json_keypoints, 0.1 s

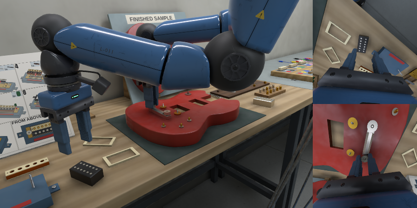R 535 130 78, 0 0 -100, -21 98 0, 21. L 446 450 103, 0 0 -100, -24 97 0, 48. Base. Camera 13 624 340, 67 -66 -35, -71 -70 -5
{"right": {"points": [535.5, 130.1, 198.4, 539.4, 110.4, 78.4, 530.9, 150.2, 78.5]}, "left": {"points": [446.3, 450.6, 222.9, 437.8, 483.3, 102.8, 454.3, 417.6, 102.9]}, "base": [0.0, 0.0, 0.000]}

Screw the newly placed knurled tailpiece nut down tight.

{"right": {"points": [534.7, 130.0, 197.1, 534.7, 114.6, 77.0, 534.1, 145.8, 77.1]}, "left": {"points": [445.9, 450.6, 223.0, 437.5, 483.3, 103.0, 454.0, 417.6, 103.0]}, "base": [-0.1, 0.1, 0.000]}
